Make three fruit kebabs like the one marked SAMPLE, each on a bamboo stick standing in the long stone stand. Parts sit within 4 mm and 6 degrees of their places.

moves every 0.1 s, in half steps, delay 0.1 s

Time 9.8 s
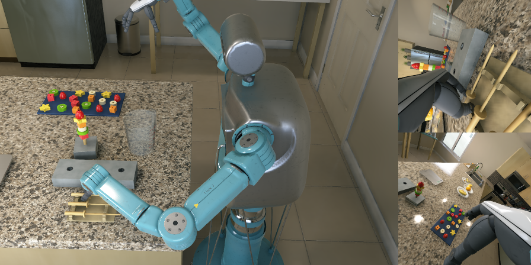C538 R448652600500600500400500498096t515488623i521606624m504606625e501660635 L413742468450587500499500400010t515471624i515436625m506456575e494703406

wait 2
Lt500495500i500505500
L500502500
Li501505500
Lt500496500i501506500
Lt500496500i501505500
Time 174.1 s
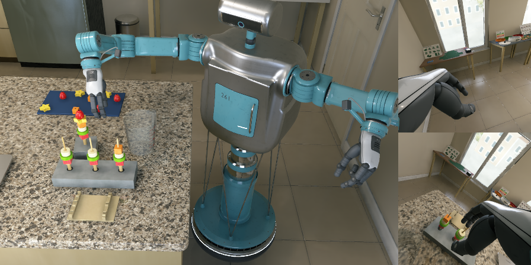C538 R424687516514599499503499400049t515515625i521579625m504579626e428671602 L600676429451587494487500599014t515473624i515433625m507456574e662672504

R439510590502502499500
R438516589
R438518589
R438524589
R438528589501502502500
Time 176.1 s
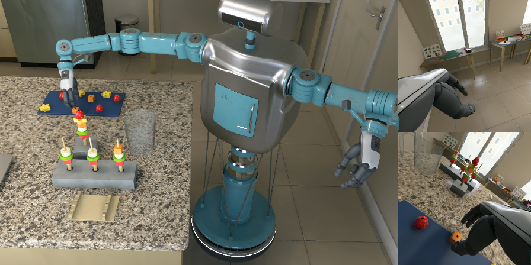C538 R374733590514599500499500400049t515515625i521579625m504579626e430683638 L600676429451587494487500599014t515473624i515433625m507456574e662672504

R500502500
hold
hold
R497512499t500506500i500495500m501495500
R496524495500502500500
R496534495t500506500i500495500m500494500
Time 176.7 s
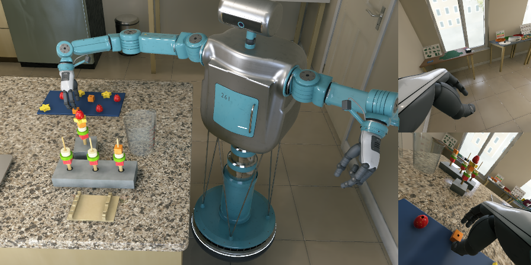C538 R374734590514599499498500400047t515516625i521578625m504578626e430684638 L600676429451587494487500599014t515473624i515433625m507456574e662672504

R499534496t500505500i500495500m500494500
R500528500t500504500i500495500m500494500
R500518500t500504500i500495500m500494500
R500510500t500505500i500495500m500494500
Rt500505500i500495500m500494500
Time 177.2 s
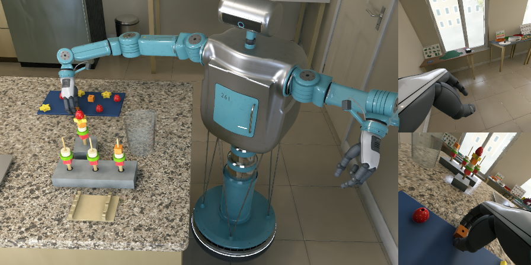C538 R373742589514599499497500400030t515524625i521570625m504568626e430687636 L600676429451587494487500599014t515473624i515433625m507456574e662672504

Rt500505500i500495500m500494500
Rt500505500i500495500m500494500
Rt500500499i500495500m500499500
Rt500504499i500498500m500498499
Rt500509497i500497498m500498498
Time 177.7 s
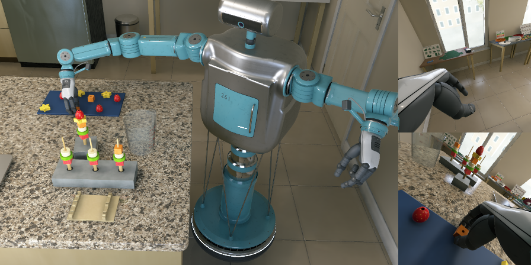C538 R373742589514599499497500400021t515527625i521563626m504562626e430687636 L600676429451587494487500599014t515473624i515433625m507456574e662672504

hold
Ri500496499m500497499
R500486500t501508499m500496499
R500462500t501507499
R502432495
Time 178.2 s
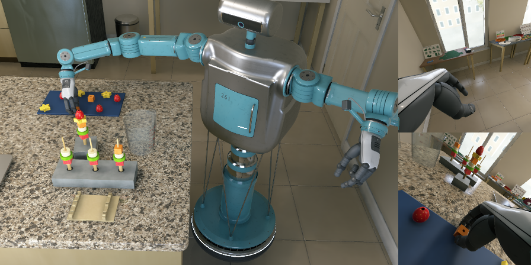C538 R373741589514599499497500400019t515529624i522564626m504563626e430687636 L600676429451587494487500599014t515473624i515433625m507456574e662672504

R506410487
R511398474
R519400460
R526408445
R531416432500498500500
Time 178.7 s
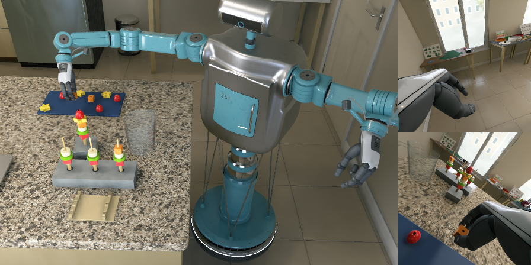C538 R376719584514599499497500400019t516529625i522563626m504562626e430680637 L600676429451587493487500599014t515473624i515433625m507456574e662672504

R537426423e494480472
R538436416500498500500e493480464
R541444411500498500500e491482454
R544450408e490484448
R545456405500498500500e493482445
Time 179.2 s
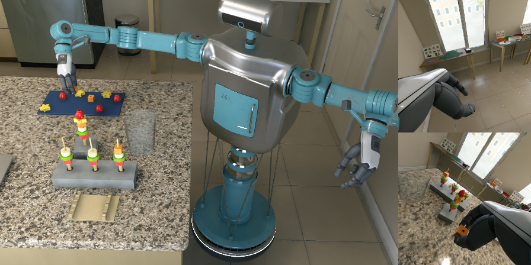C538 R385700564514599500499500400019t516529625i522563626m504562626e428675629 L600676429451587494487500599014t515473624i515433625m507456574e662672504

R544464403
R546470403498498501500
R547474400497496499500
R547478400
R546482398500498500500
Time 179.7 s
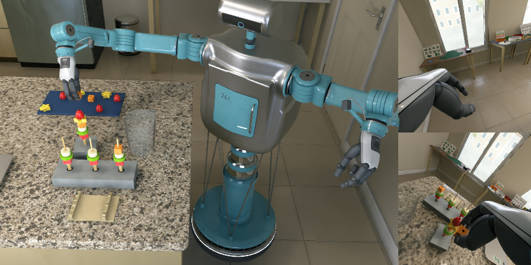C538 R396691538514599500501500400019t516529625i522563626m504562626e427672613 L600676429451587493487500599014t515473624i515433625m507456574e662672504

R546488398500498500500
R546492398500498500500
R547500400500498500500
R547508400e532484423
R543518406498498501500
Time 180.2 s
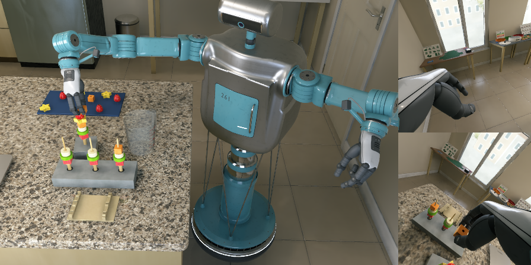C538 R408688511515599501503500400019t516529625i522563626m504562626e432668591 L600676429451587493487500599014t515473624i515433625m507456574e662672504

R537528419
R526532445
R511524474
R503512492
R500506500
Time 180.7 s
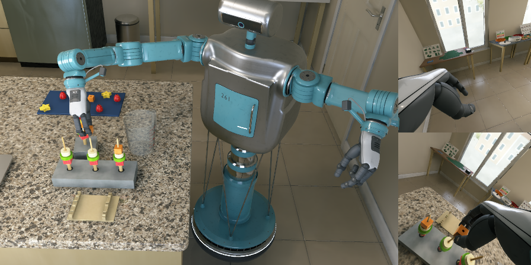C538 R416694494514599501504500400019t516529625i522563626m504562626e438668577 L600676429451587494487500599014t515473624i515433625m507456574e662672504

hold
R500500500500498500500
hold
hold
hold
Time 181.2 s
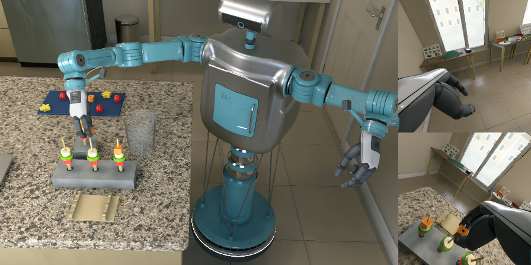C538 R417695494514599500505500400019t516529625i522563626m504562626e438668577 L600676429451587494487500599014t515473624i515433625m507456574e662672504

R499510498
R500520496501502502500
R500522496
R499516498
R500508500
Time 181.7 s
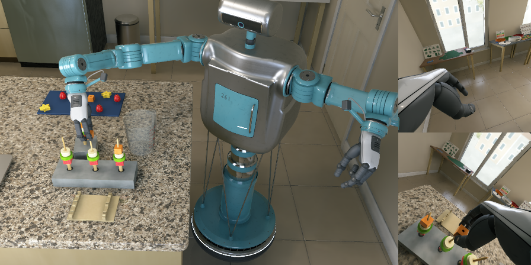C538 R417698493514599501504500400019t516529625i522563626m504562626e438670577 L600676429451587494487500599014t515473624i515433625m507456574e662672504

Rt500507498i499495498
hold
hold
R500520500
R500540500
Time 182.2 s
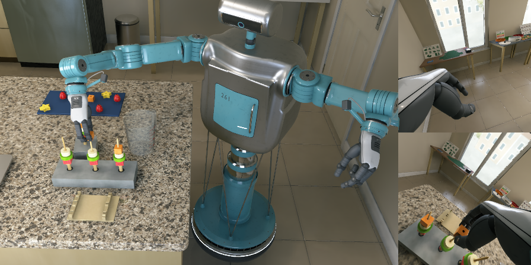C538 R417699493513599501504500400019t515528624i521563625m504562626e438671578 L600676429451587494487500599014t515473624i515433625m507456574e662672504

R500554500
R500554500
R500544500
R500528500
R500514500
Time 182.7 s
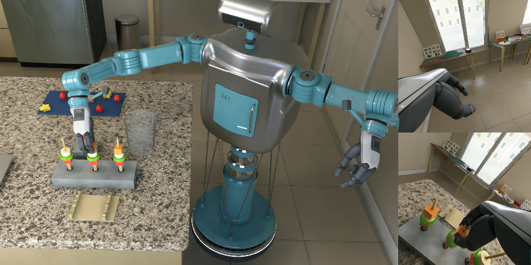C538 R417712493514599501504500400019t515528624i521563625m504562626e436678580 L600676429451587494487500599014t515473624i515433625m507456574e662672504

hold
hold
hold
Rt500504499i500498499m500498499
R500498500t499500500i500499500m500499500
Rt500499500i500501500m500501500
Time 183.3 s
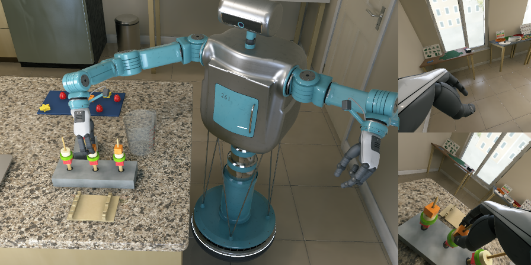C538 R417713493514599501504500400019t515528624i521563625m504562626e436679580 L600676429451587494487500599014t515473624i515433625m507456574e662672504

R500498500t500499500i500502500m500502500
R500496500t500498500i500503500m500503500
R500492500t500497500i500503500m500503500
R500468500t500492500i500508500m500510500
R500442500t500489500i500513501m500514500
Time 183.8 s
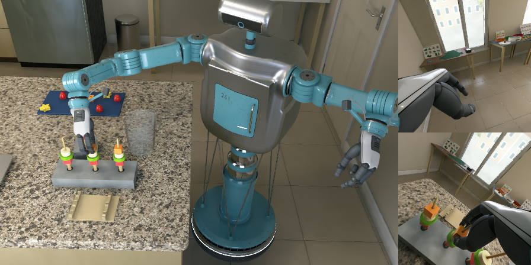C538 R417712493514599501504500400025t515525625i521566625m504565626e436678580 L600676429451587494487500599014t515473624i515433625m507456574e662672504

R499414503500502500500t500491500
R498400511500504500500t500495500i500506500e508442493
R492402533500514500500e490448525
R484418558500524500500e473466562
R475446580500530500500e461486592
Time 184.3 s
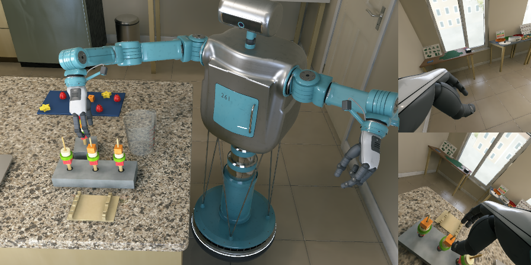C538 R416690496514599500500500400049t515515625i521578626m504579626e437667580 L600676429451587494487500599014t515473624i515433625m507456574e662672504

R473472590500534500500e462502605
R474494594499536498500
R476504593499538498500
R476516593502538499500
R474522592502536499500
